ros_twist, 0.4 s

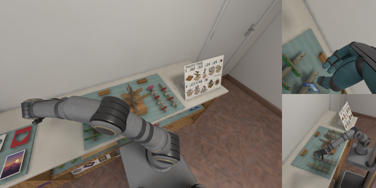R 443 358 242, 0 -31 -95, 100 1 0, 17, tips 13 24 104, 18 54 105, 3 54 105. Base. Head -23 51. Camera 9 130 745, 58 -25 -78, -39 -92 0

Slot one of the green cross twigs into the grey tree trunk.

twist: {linear: {x: 0.000, y: -0.001, z: -0.023}, angular: {x: 0.00, y: 0.00, z: 0.00}}
gripper: {position: 0.017}
thumb: {thumb_x: 0.000, thumb_y: 0.000, thumb_z: 0.000}
index: {index_x: 0.000, index_y: 0.000, index_z: 0.000}
middle: {middle_x: 0.000, middle_y: 0.000, middle_z: 0.000}
cmd_vel: {linear: {x: 0.000, y: 0.000}, angular: {z: 0.000}}
head: {pan: 0.00, tilt: 0.00}
